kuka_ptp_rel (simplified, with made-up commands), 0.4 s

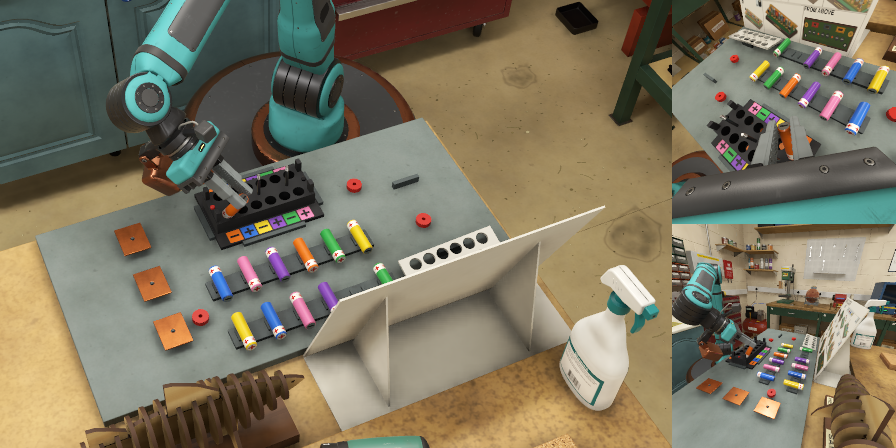R joints 40 5 101 49 83 74, 649 -272 108, 43 62 -66, 82 -57 0, 18. Base. Camera 1774 -478 1411, -61 20 -77, 26 96 5

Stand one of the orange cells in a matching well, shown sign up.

PTP_REL {A1 -5.02, A2 -0.93, A3 -3.59, A4 -19.00, A5 -2.79, A6 10.03}
GRIP(15.0)
